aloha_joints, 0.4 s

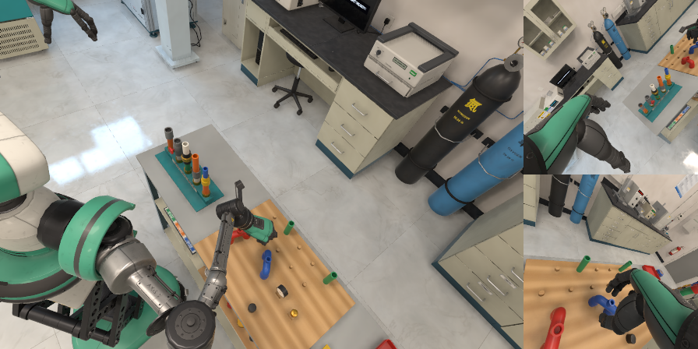R joints 76 123 -85 133 51 -78 96, 255 -559 178, 1 -2 -100, 22 -97 2, 40, tips 15 20 124, 24 74 125, 6 75 125, -10 40 66, -22 39 59. L joints 103 23 -33 72 80 -114 -3, 480 133 565, 0 0 -100, -62 78 0, 96, tips 15 12 123, 21 -106 124, 4 -106 125, -13 -107 122, -28 -104 102. Torso joints 332. Base. Camera -155 -541 1111, 57 4 -82, 27 -95 15
[1.797, 0.408, -0.575, 1.248, 1.400, -1.986, -0.060, 1.00, 0.015, 0.012, 0.123, 0.021, -0.106, 0.124, 0.004, -0.106, 0.125, -0.013, -0.107, 0.122, -0.028, -0.104, 0.102, 1.327, 2.148, -1.491, 2.313, 0.891, -1.356, 1.674, 0.41, 0.015, 0.020, 0.124, 0.024, 0.074, 0.125, 0.006, 0.075, 0.125, -0.010, 0.040, 0.066, -0.022, 0.039, 0.059, 0.332, 0.000, 0.000, 0.000]

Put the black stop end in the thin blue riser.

[1.796, 0.408, -0.575, 1.248, 1.400, -1.986, -0.060, 1.00, 0.015, 0.012, 0.123, 0.021, -0.106, 0.124, 0.004, -0.106, 0.125, -0.013, -0.107, 0.122, -0.028, -0.104, 0.102, 1.300, 2.147, -1.561, 2.269, 0.888, -1.462, 1.928, 0.41, 0.015, 0.019, 0.124, 0.024, 0.074, 0.125, 0.006, 0.074, 0.125, -0.010, 0.040, 0.066, -0.021, 0.039, 0.059, 0.332, 0.000, 0.000, 0.000]
